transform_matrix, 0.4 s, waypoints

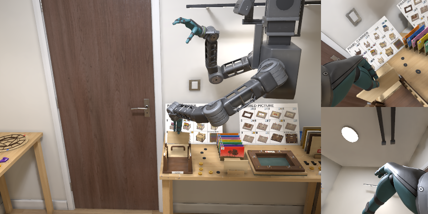R 503 91 834, 53 77 -34, 48 6 88, 96, tips 15 -12 123, 21 106 124, 4 106 125, -13 107 122. L 538 21 206, 3 -3 -100, -5 100 -3, 1, tips 15 -38 125, 21 -56 126, 4 -54 125, -13 -53 122. Base. Camera 241 1653 992, 23 -91 -35, -97 -24 -3
right matrix: -0.699 0.478 0.532 0.503 0.630 0.060 0.774 0.091 0.338 0.876 -0.343 0.834; gripper: 0.096; thumb: 0.015 -0.012 0.123; index: 0.021 0.106 0.124; middle: 0.004 0.106 0.125; ring: -0.013 0.107 0.122
left matrix: -0.998 -0.049 0.031 0.538 -0.050 0.998 -0.029 0.021 -0.029 -0.030 -0.999 0.206; gripper: 0.001; thumb: 0.015 -0.038 0.125; index: 0.021 -0.056 0.126; middle: 0.004 -0.054 0.125; ring: -0.013 -0.053 0.122
base: 0.000 0.000 0.000

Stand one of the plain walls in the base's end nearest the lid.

right matrix: -0.699 0.478 0.532 0.503 0.630 0.060 0.774 0.092 0.338 0.876 -0.343 0.834
left matrix: -0.998 -0.051 -0.023 0.543 -0.050 0.998 -0.048 0.023 0.025 -0.047 -0.999 0.191; gripper: 0.000; thumb: 0.015 -0.046 0.123; index: 0.021 -0.054 0.125; middle: 0.004 -0.052 0.124; ring: -0.013 -0.052 0.121
